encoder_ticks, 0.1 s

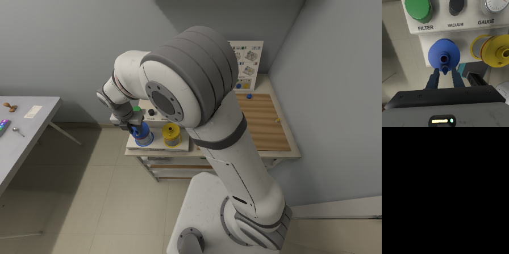R joints -73 31 99 0 50 56, 215 521 162, 0 -1 -100, 30 -95 0, 30. Torso joints 530. Base. Head 20 57. Camera -11 174 717, 51 19 -84, 35 -94 0
1213,2398,3179,2047,2619,2683,30,530,0,0,2048,2278,2701

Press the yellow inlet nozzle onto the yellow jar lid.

1229,2361,3191,2047,2644,2667,30,530,0,0,2048,2277,2701
